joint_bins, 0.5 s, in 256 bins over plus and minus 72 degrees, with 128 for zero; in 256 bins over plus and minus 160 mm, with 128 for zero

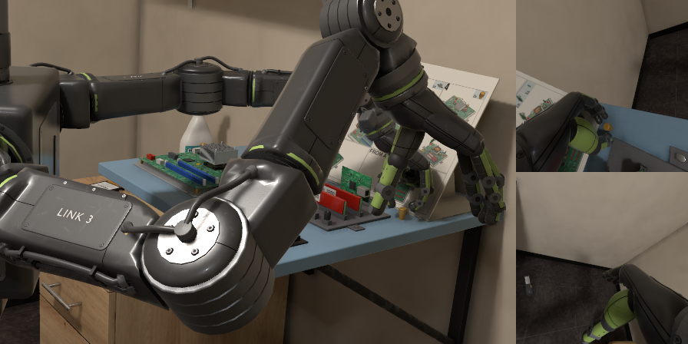R joints 91 43 -50 95 -115 104 -141, 538 -242 993, 0 0 -100, 100 0 0, 96, tips 15 -12 123, 21 106 124, 4 106 125, -13 107 122, -28 104 102. L joints 92 34 -89 44 92 -56 -5, 705 303 813, 0 0 -100, -97 25 1, 24, tips 15 -28 124, 24 -68 125, 6 -66 125, -10 -40 66, -21 -39 59. Torso joints 228. Base. Camera 232 -997 1253, 14 95 -28, 99 -13 7

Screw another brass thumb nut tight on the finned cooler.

128 128 128 128 128 128 128 255 128 128 128 128 128 128 128 128 128 128 128 128 128 128 128 127 128 128 128 128 129 128 33 128 125 128 128 131 128 128 134 128 128 128 128 128 128 128 128 128 128 128
